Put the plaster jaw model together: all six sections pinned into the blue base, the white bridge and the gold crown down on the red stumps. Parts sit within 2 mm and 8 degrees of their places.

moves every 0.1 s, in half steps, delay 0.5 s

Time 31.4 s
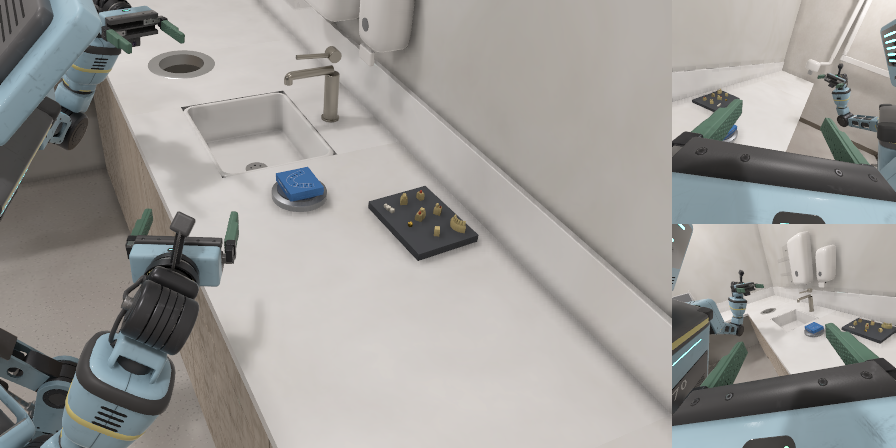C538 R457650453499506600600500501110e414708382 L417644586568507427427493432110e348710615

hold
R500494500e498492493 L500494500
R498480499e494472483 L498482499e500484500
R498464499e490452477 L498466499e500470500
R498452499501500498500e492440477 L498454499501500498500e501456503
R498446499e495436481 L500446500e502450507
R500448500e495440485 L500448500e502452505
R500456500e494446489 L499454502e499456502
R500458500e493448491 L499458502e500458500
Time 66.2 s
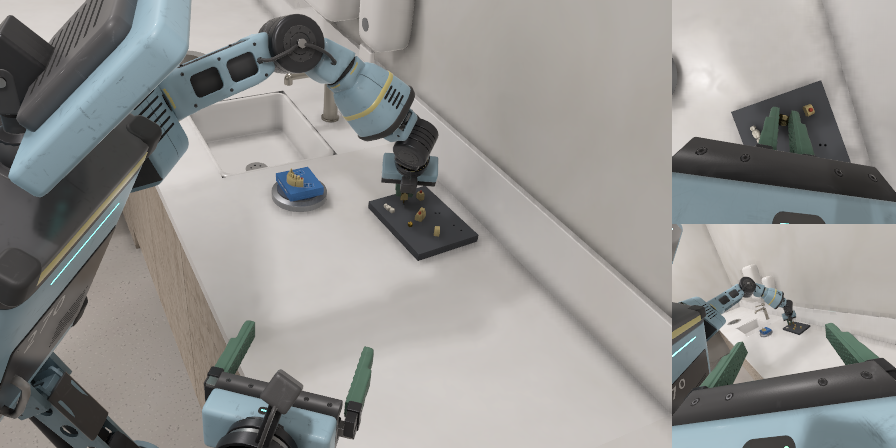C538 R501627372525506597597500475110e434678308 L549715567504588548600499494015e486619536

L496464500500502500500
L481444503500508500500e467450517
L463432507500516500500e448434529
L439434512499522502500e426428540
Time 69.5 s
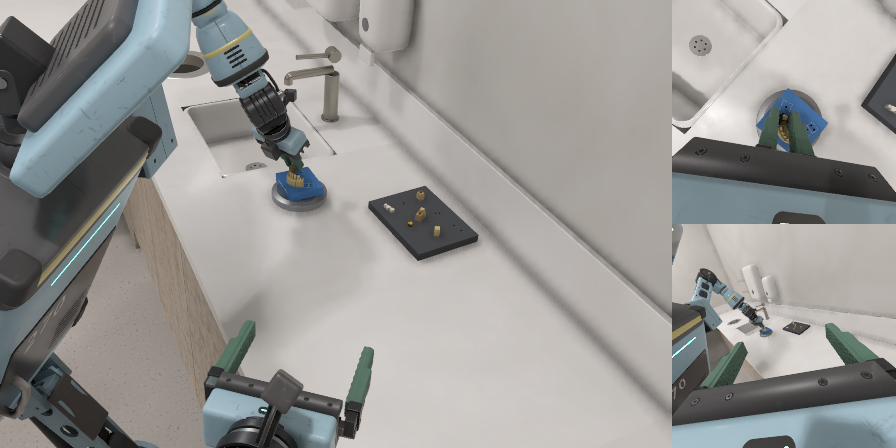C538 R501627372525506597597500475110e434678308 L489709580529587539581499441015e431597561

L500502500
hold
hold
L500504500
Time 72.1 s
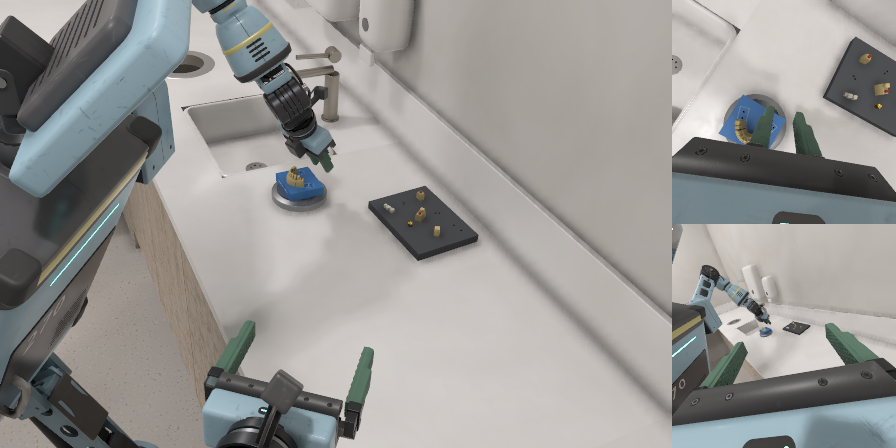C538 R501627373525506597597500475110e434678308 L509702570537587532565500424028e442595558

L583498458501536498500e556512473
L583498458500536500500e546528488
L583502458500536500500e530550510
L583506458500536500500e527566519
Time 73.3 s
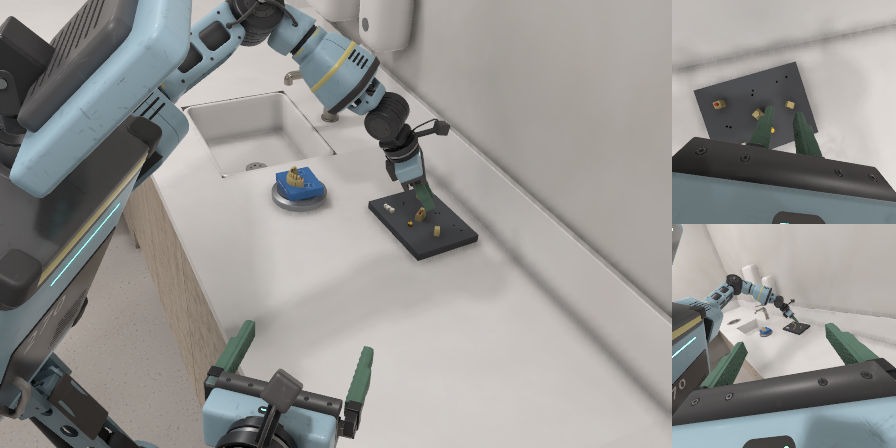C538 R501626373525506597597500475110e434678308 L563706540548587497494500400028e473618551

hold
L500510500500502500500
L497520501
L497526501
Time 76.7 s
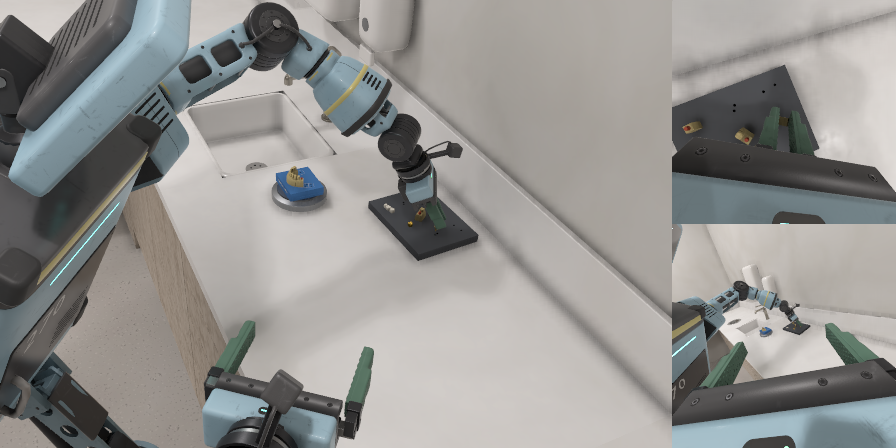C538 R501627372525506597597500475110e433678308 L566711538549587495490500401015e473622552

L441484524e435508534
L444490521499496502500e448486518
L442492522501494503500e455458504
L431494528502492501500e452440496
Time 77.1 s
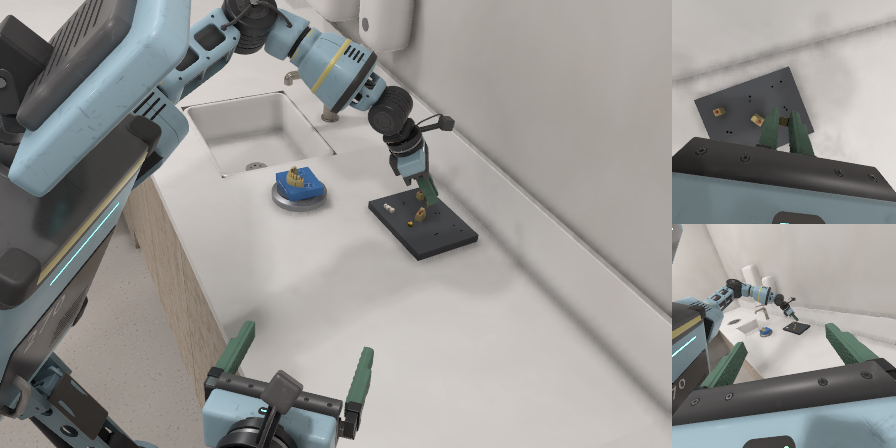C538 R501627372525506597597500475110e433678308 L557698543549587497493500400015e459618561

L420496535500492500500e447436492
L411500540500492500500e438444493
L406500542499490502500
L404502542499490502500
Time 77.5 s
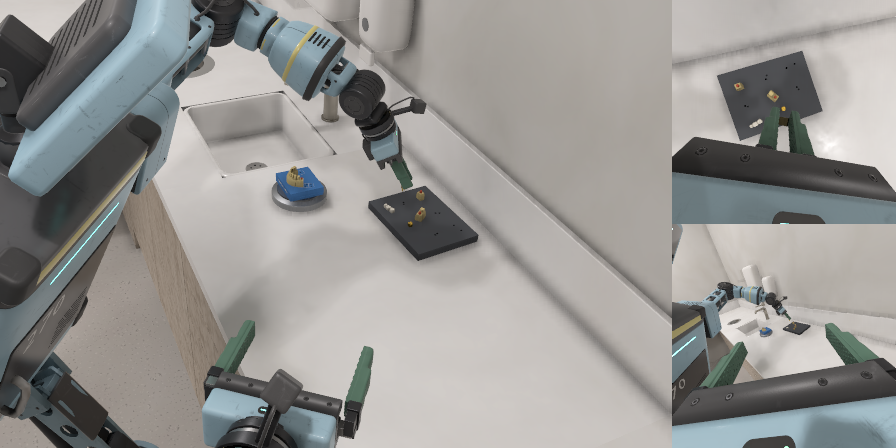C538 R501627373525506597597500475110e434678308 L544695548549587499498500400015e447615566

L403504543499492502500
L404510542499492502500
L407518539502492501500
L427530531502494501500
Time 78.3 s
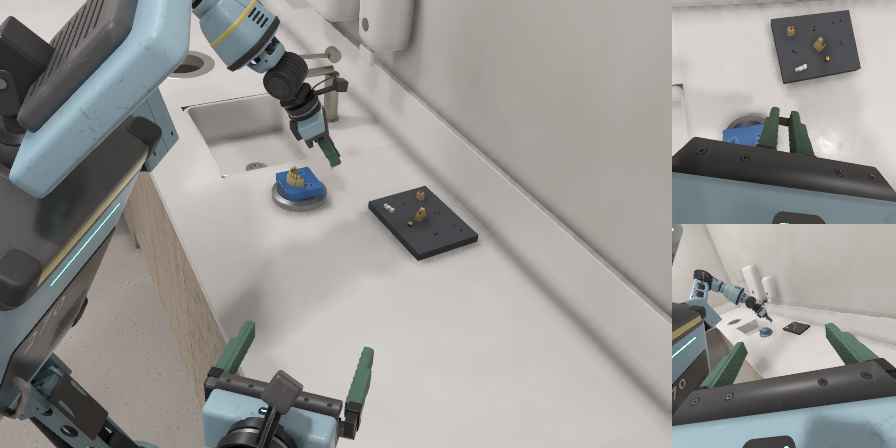C538 R501626373525506597597500475110e434678308 L503696567549587506512500401015e422594561

Le498510506
hold
hold
L500506500
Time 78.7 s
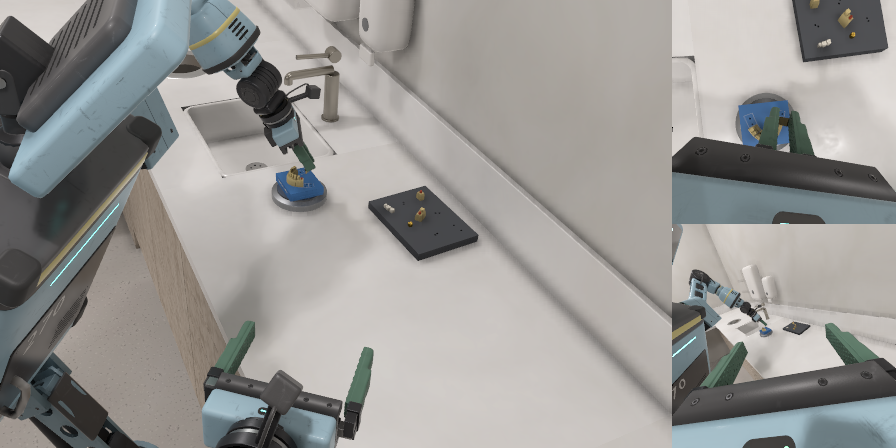C538 R501626373525506597597500475110e434678308 L497704570549587506513500401015e421598564

L500512500
L500512500
L500510500
L500510500
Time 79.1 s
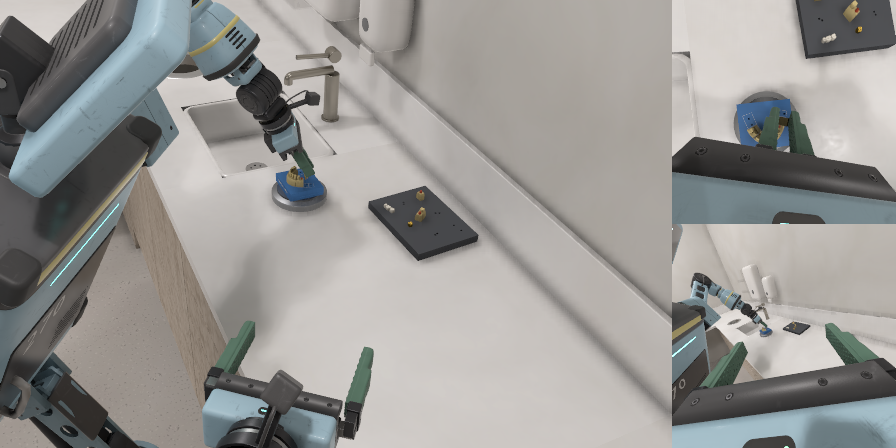C538 R501627372525506597597500475110e434678308 L497706570549587507513500401015e420599564

L500510500
L500508500
L500508500
L500508500
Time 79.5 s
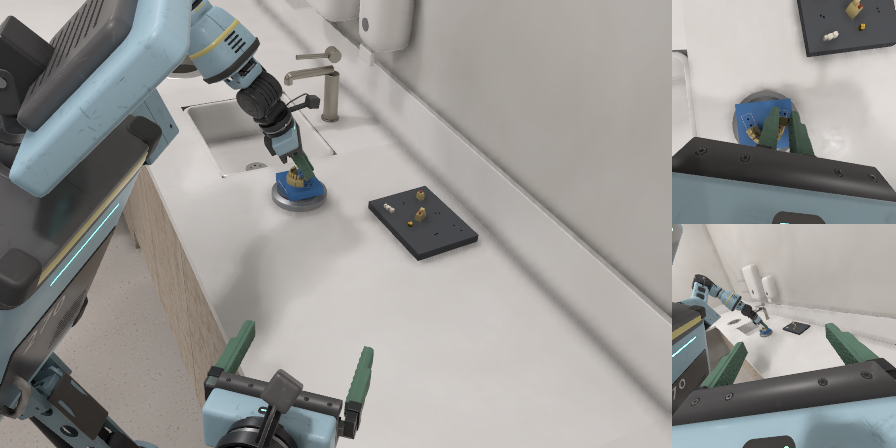C538 R501627372525506597597500475110e434678308 L497708570549587506513500401015e420602566

L500508500
L500506500
hold
hold
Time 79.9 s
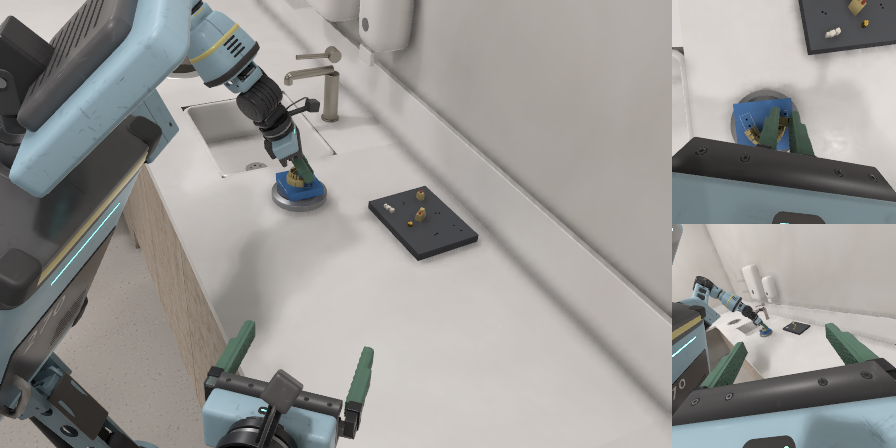C538 R501627372525506597597500475110e434678308 L497710570549587506513500401015e420604567

L500504500
L500508500
L500508500
L500508500
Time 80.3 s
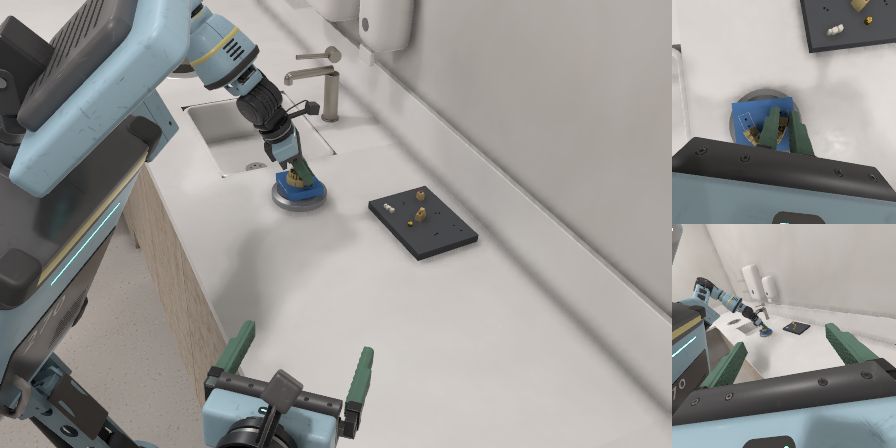C538 R501627373525506597597500475110e434678308 L497711570549587506513500401014e420606567

L500506500
L500504500500500500510
L500504500499500502506
L500504500
hold
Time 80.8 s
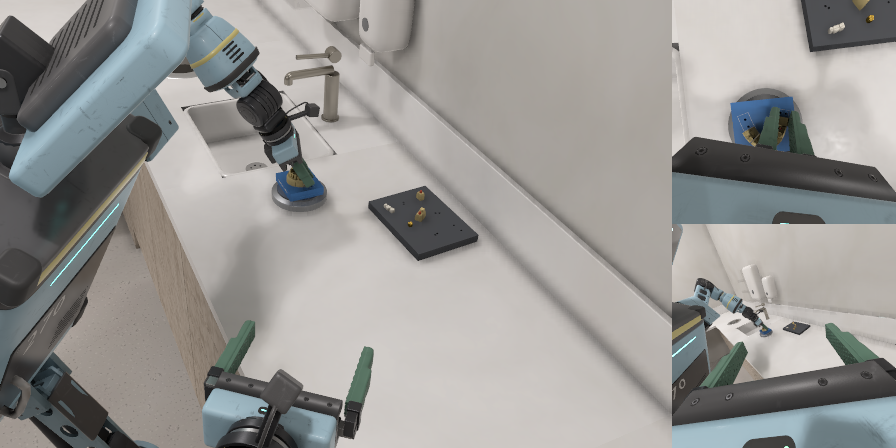C538 R501627373525506597597500475110e434678308 L497713570549587506513500401014e419607568

L500498500
L500484500
L503470499e498474488
L520460493500496500500e503474488
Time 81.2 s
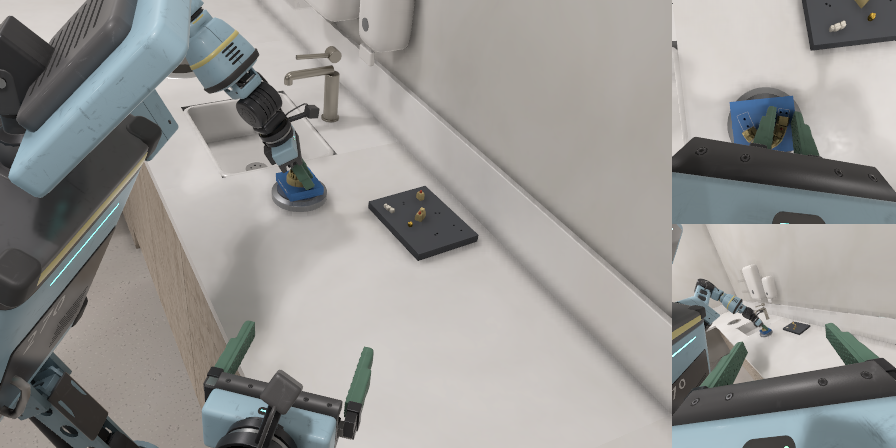C538 R501627373525506597597500475110e434678308 L497713570548587506513500401021e420607568

L539460488500492500507
L558470484500482500500
L571482483500470500500
L578488482501464498500
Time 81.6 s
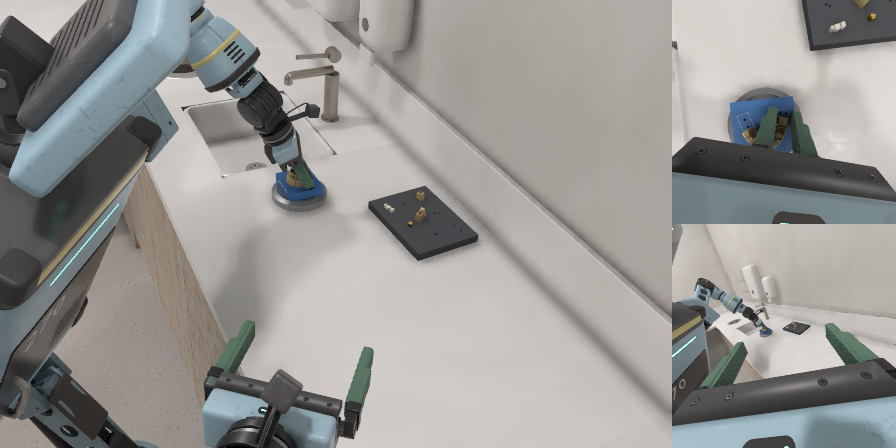C538 R501626373525506597597500475110e434678308 L497710570548587506513500401021e420604567

L576492483501464498500
L576496481501466498500
L575498480501466498500
L574500482500464500500
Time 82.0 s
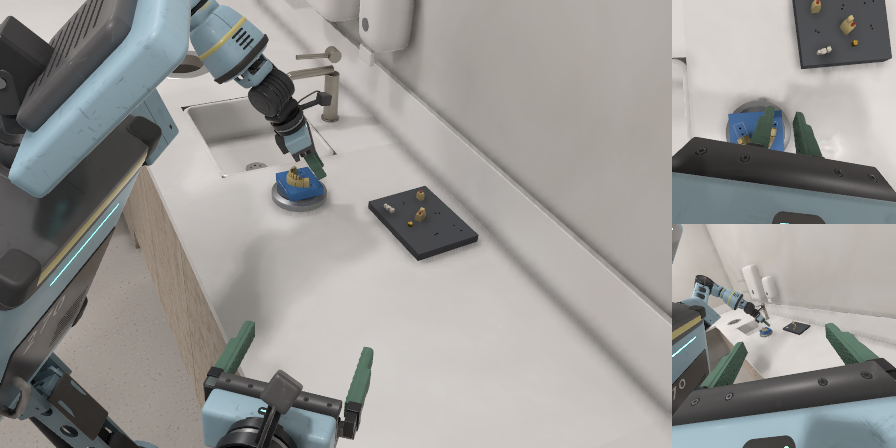C538 R501627372525506597597500475110e434678308 L509703566547588513526500403028e424607568

L574500482500464500500
L572502481501466498500
L572504481503466499500
L571508479502464501500e586616446
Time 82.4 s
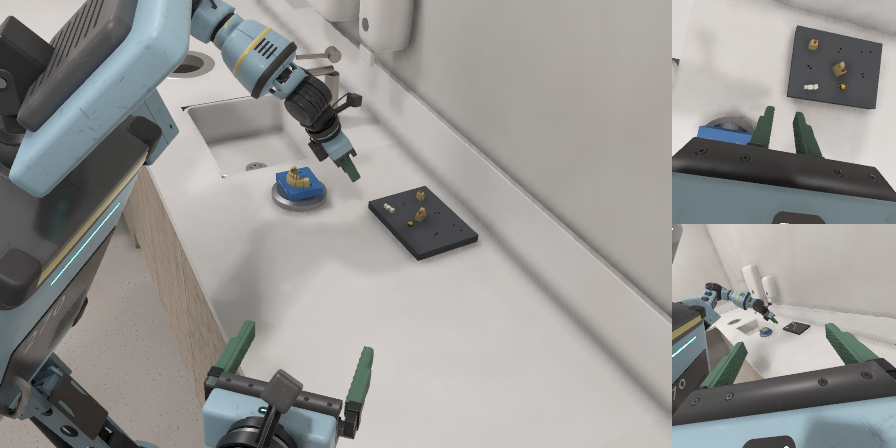C538 R501627372525506597597500475110e434678308 L523702563543587523548499412028e435623571

L570514476502466501500
L567524477503472499500
L557536482503480499500
L537536489503490499500
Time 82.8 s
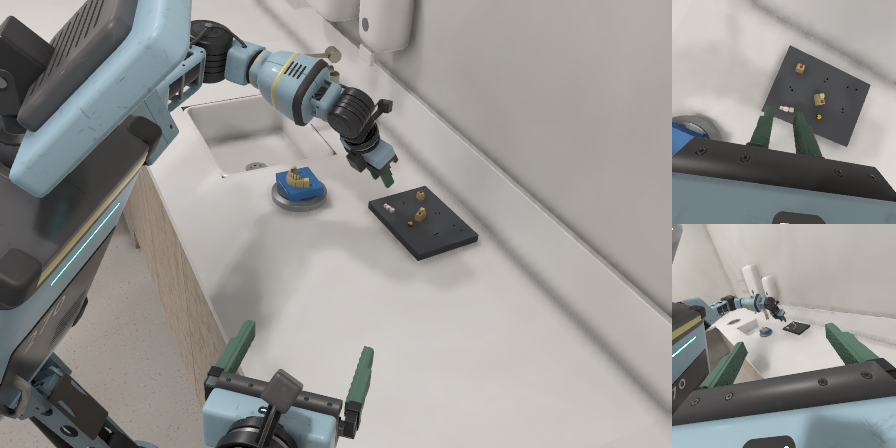C538 R501627373525506597597500475110e434678308 L539702558536587533569499428028e451653567

L517532494
L504518500
L500508500500500500500
hold
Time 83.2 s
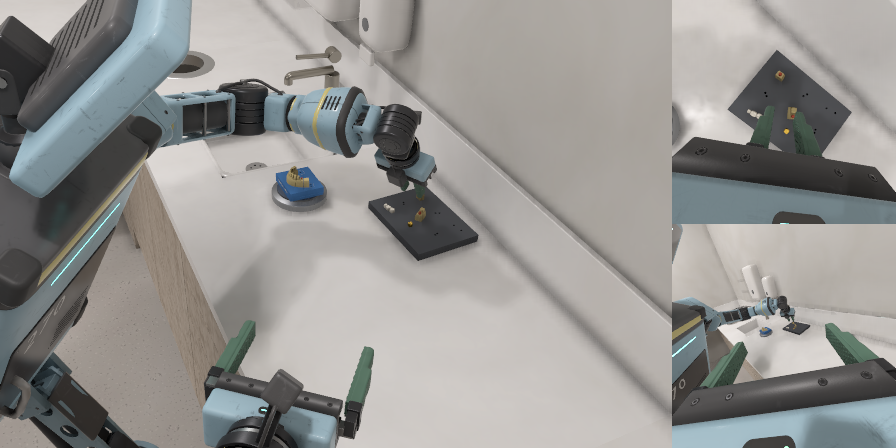C538 R501627372525506597597500475110e434678308 L555707553526587541585499448028e468667553

L500500500
hold
L499500504
L497504507498498499500
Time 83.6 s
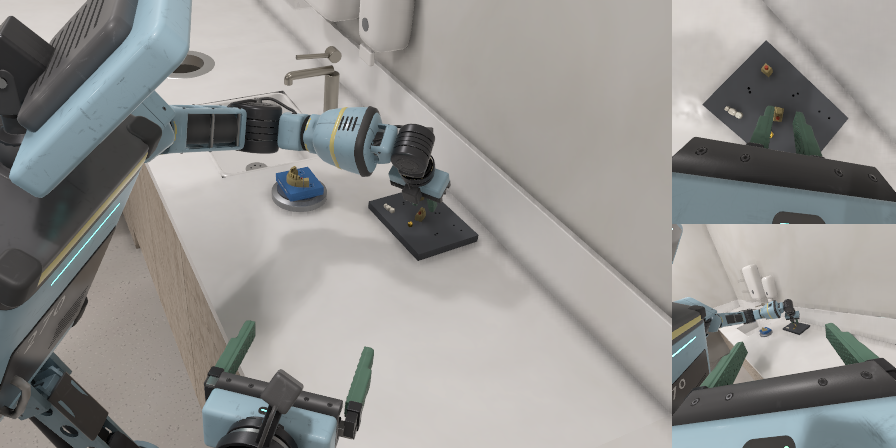C538 R501626373525506597597500475110e434678308 L558712552526587542586499449028e470669550

L496510509498496499500
L497518507500496500500
L499522504
L497524501
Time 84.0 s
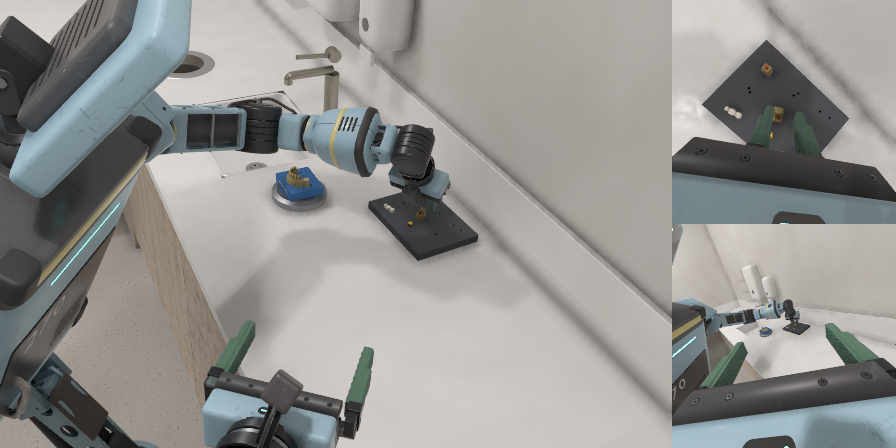C538 R501627372525506597597500475110e434678308 L557712553525587542586499449028e470669551

L500520500
L500516500
L500510500
hold
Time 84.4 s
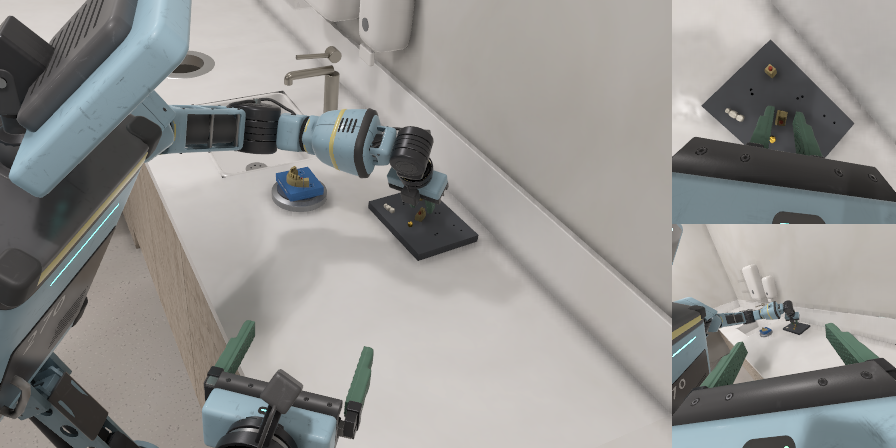C538 R501627373525506597597500475110e434678308 L557715554525587542587499451028e469670551

L500502500
L500500500500500500472
hold
hold
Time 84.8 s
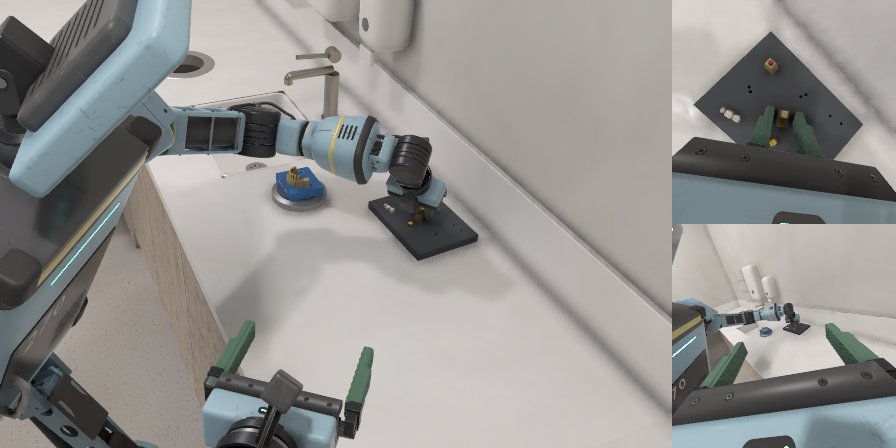C538 R501627373525506597597500475110e434678308 L557719554525587542587499451028e469672550

hold
hold
L500496500
L500492500
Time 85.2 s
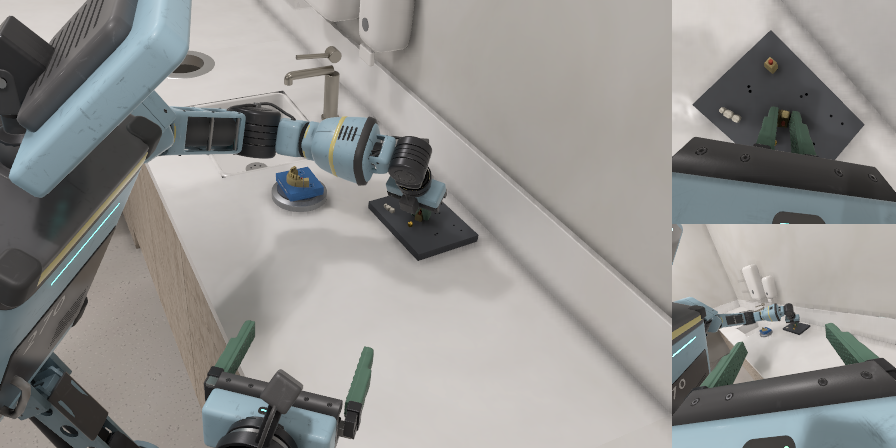C538 R501627372525506597597500475110e434678308 L557719554525587542587499451015e469672550

L500488500
L500484500
L500480500
L500482500
L500490500
hold
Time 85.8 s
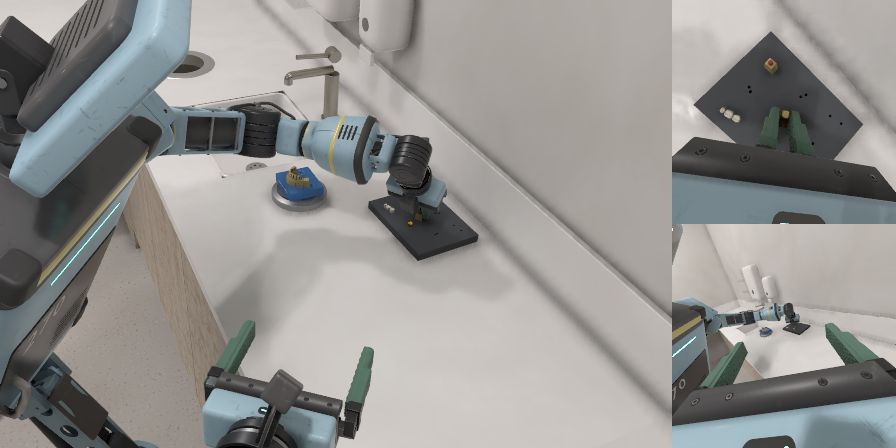C538 R501627372525506597597500475110e434678308 L557718554525587542587499451015e469671550

hold
L500484500
L495466502
L482444508500502500500
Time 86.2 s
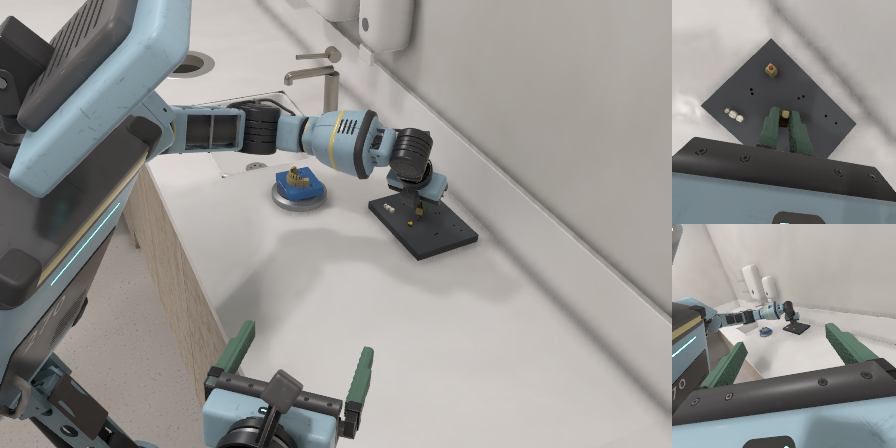C538 R501627372525506597597500475110e434678308 L557714554525587542587499451015e469670551

L464432514500506500500
L443436525500510500500
L427450533500512500500
L418466539497512501500
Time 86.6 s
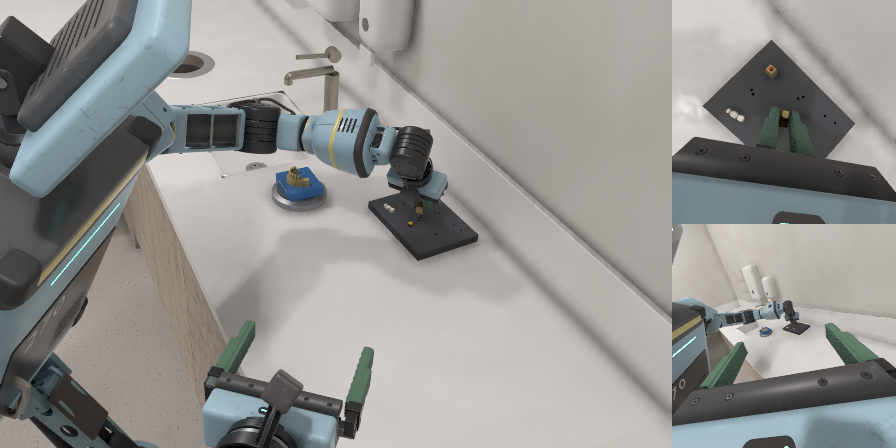C538 R501627373525506597597500475110e434678308 L557711554525587542587499451015e469669552

L414480537499512502500
L413488534500512500500e412356538
L413494534499512502500e418350517
L407498539497512501500e419360498
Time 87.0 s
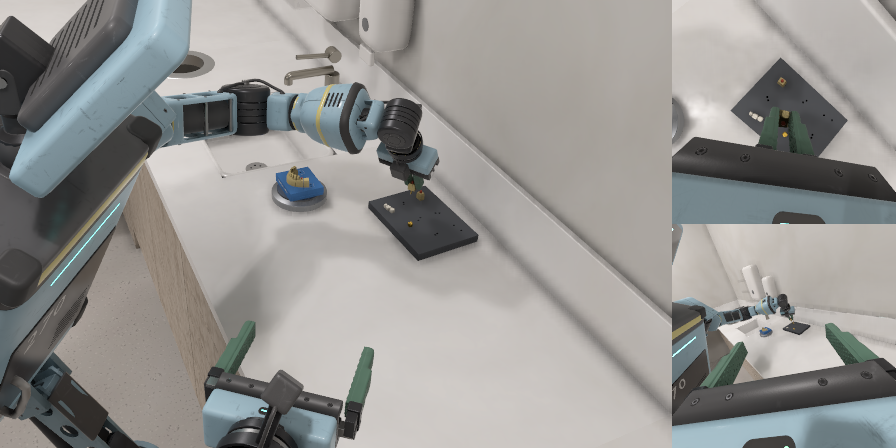C538 R501627372525506597597500475110e434678308 L545697560528587541584499445015e457658563

L407500539497514501500e422382486
L407500540498512499500e424404481
L407502540500512500500e427424478
L407510539499512502500e434442476
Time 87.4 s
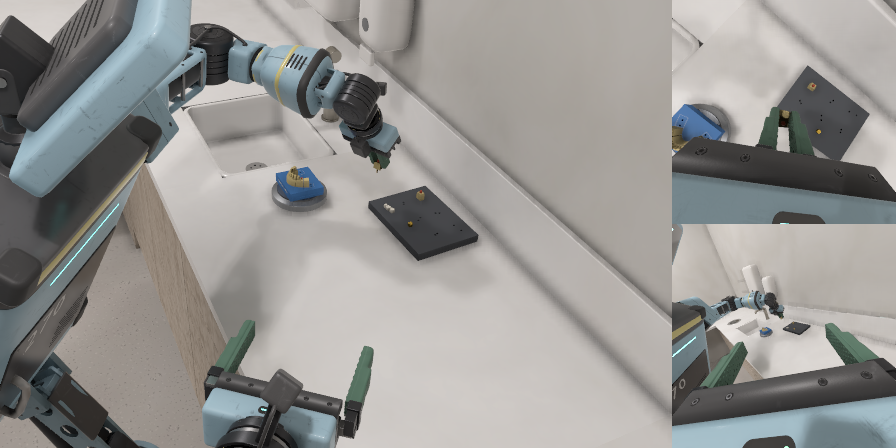C538 R501626373525506597597500475110e433678308 L529694566531587539579499439015e438629572

L415518535499510502500e443460480
L436530526500506500500
L464542516
L485542505
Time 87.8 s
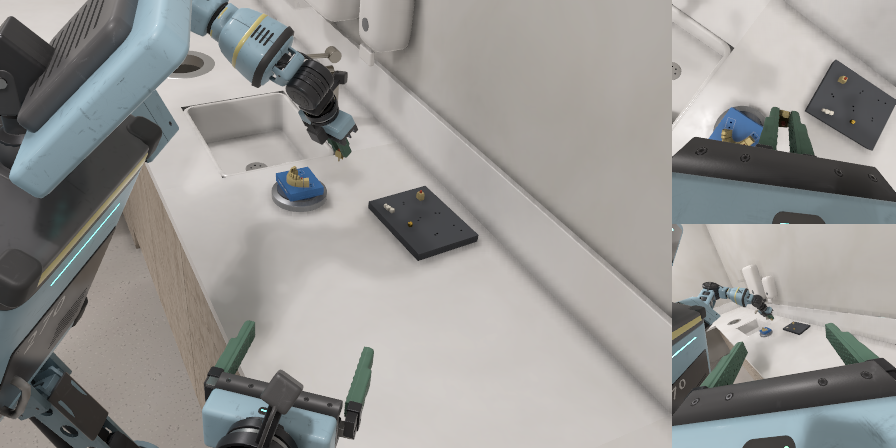C538 R501626372525506597597500475110e433678308 L509694575535587535573499431015e422607568

L497534501
L500520500
hold
hold
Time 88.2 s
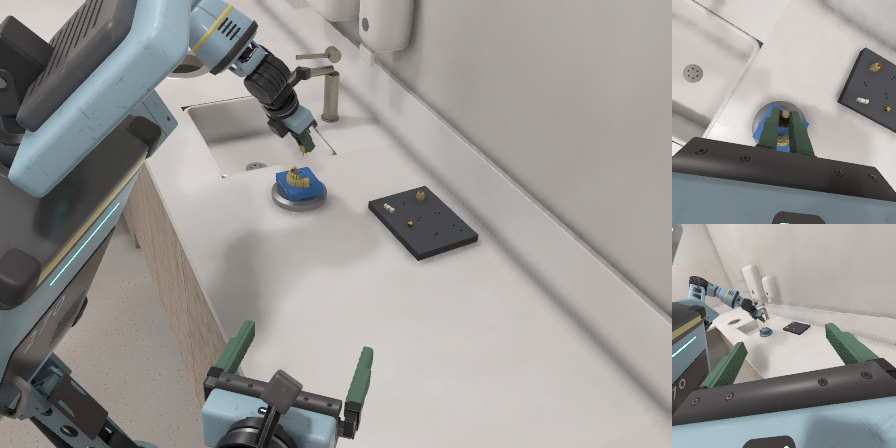C538 R501626372525506597597500475110e434678308 L492699582537587533568499427015e414603566

hold
hold
L499506502502502501500
L501510503501502503500
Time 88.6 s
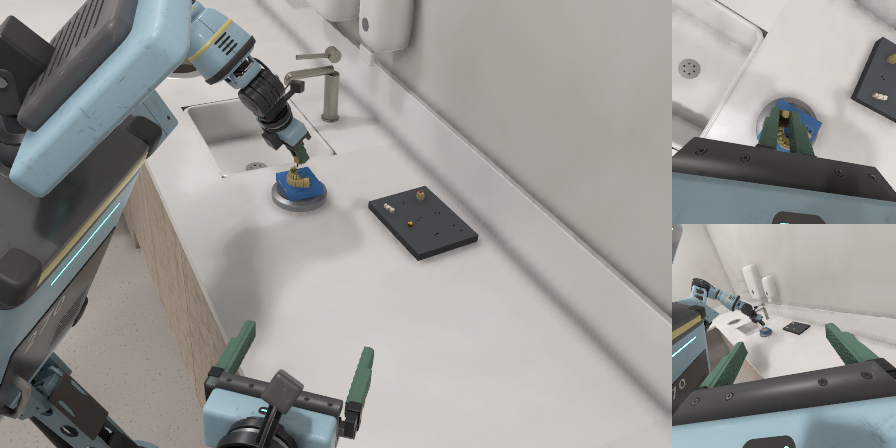C538 R501627373525506597597500475110e434678308 L491706583537587533568499427015e415606567

L502514501
L502514501
L500512500
L500508500
L498508499
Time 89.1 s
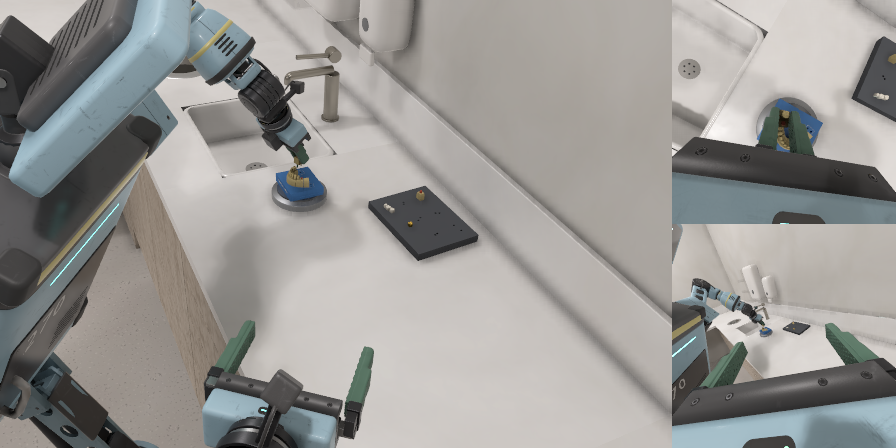C538 R501627372525506597597500475110e434678308 L492707583536587533568500426015e416606568

L498508499
L500508500
L500508500
hold
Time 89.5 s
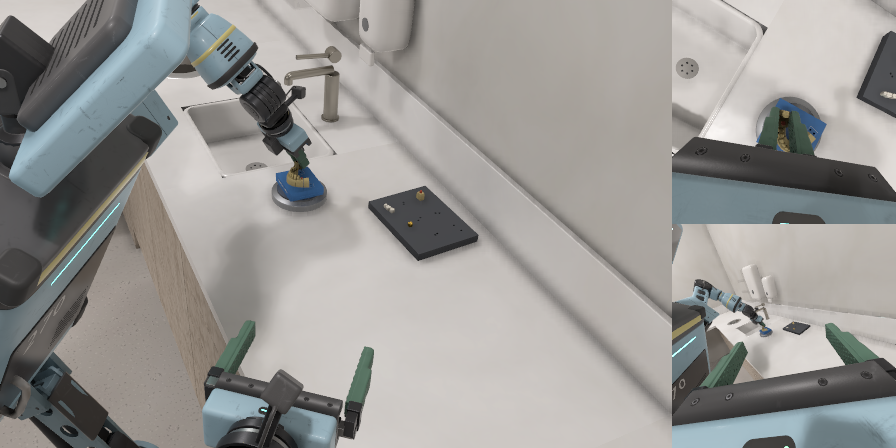C538 R501627373525506597597500475110e434678308 L492709583536587533568500426015e417608568

L500504500
hold
hold
L500504500
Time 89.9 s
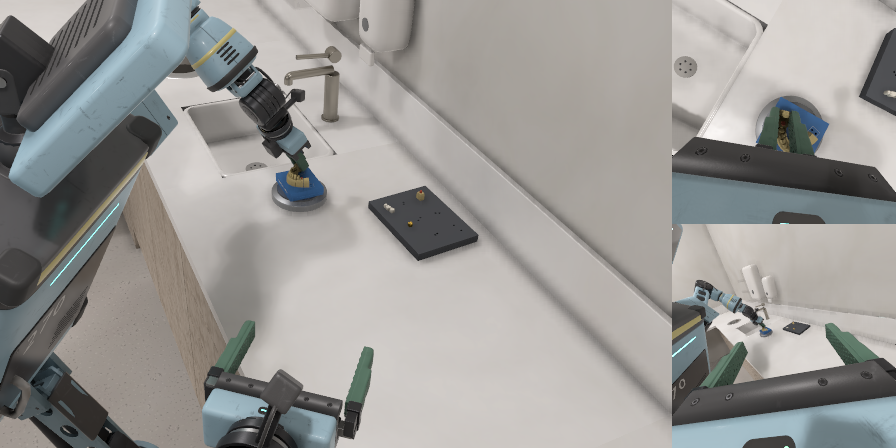C538 R501626372525506597597500475110e434678308 L492710583536587533568500427015e417609569

L500506500
L500508500
L500508500
hold
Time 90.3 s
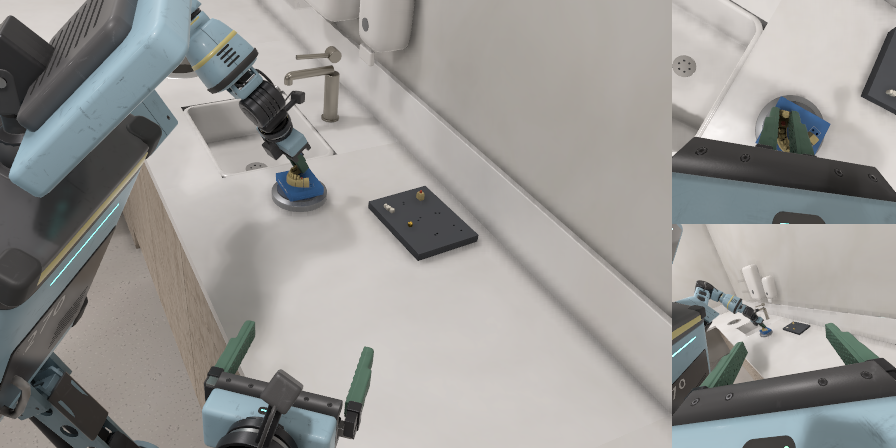C538 R501627372525506597597500475110e434678308 L491711583536587533568500427015e417609569

L500504500500500500510
L500506500500500500506
hold
hold
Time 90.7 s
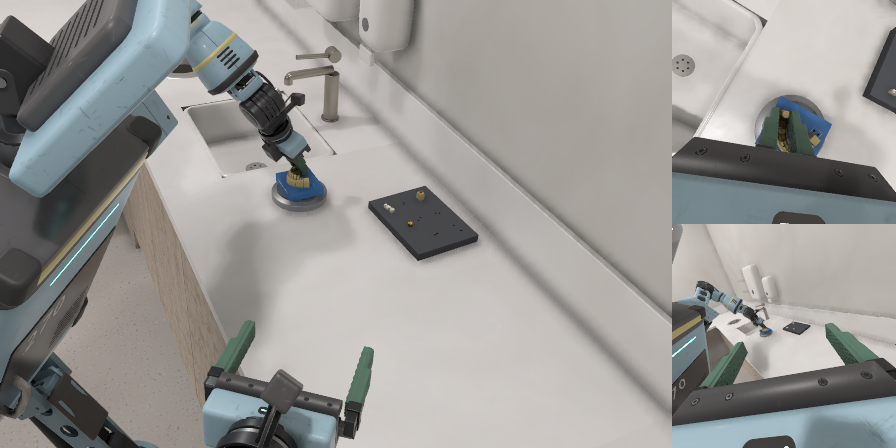C538 R501627372525506597597500475110e434678308 L492713583536587533568500427015e418610569

L500496500
L500484500e491492496
L504470500e488484493
L520460497e498482493
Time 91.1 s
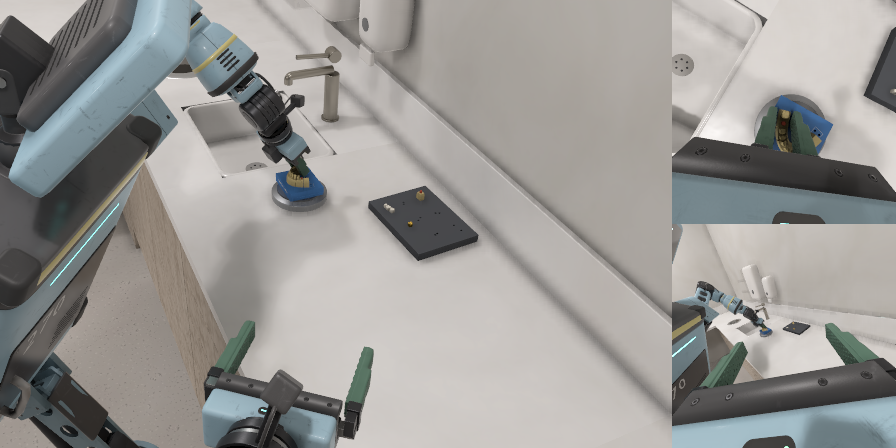C538 R501627373525506597597500475110e434678308 L492713583536587533568500427021e418611570

L541458495500502500507e510490497
L568468492500504500500e528510505
L589480488500506500500e547534512
L599490488500506500500e552550516
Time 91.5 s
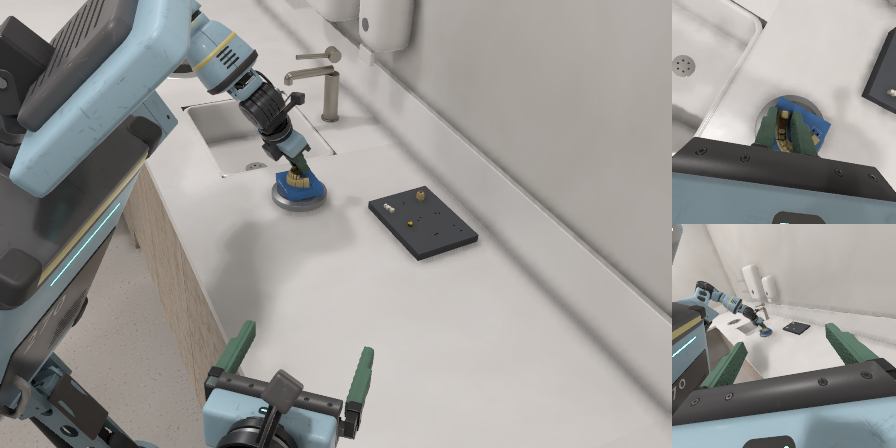C538 R501627373525506597597500475110e434678308 L492710583536587533568500427021e417609569

L599494488500506500500
L600498486500506500500
L600500486501506498500
L600500486501506498500
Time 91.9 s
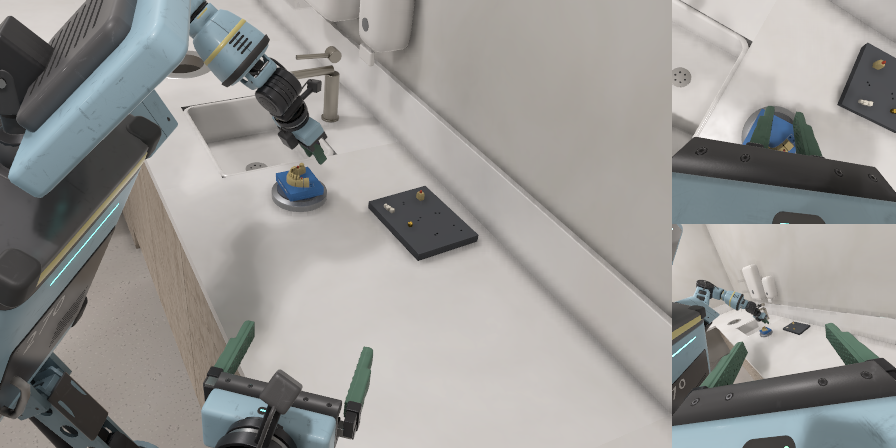C538 R501627372525506597597500475110e434678308 L508702580537587532565500424028e422611569

L600502486501506498500
L600506486501508498500
L598514487501508498500
L586526489
